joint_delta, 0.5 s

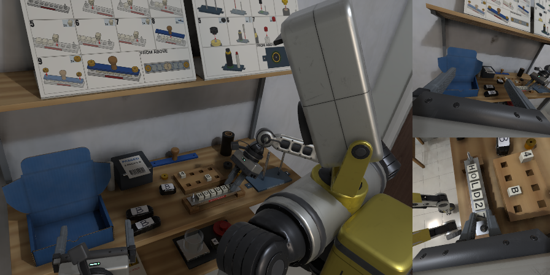R joints 32 50 -40 106 -100 72 -42, 430 -171 45, 12 54 -84, 98 -21 0, 23. L joints -21 17 62 135 102 -70 137, 326 360 262, 89 -44 -7, -45 -89 -4, 110. Torso joints 382. Base. Camera -123 526 774, 60 -60 -52, -66 -75 9

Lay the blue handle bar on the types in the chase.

R516505506513509516518511 B500500500
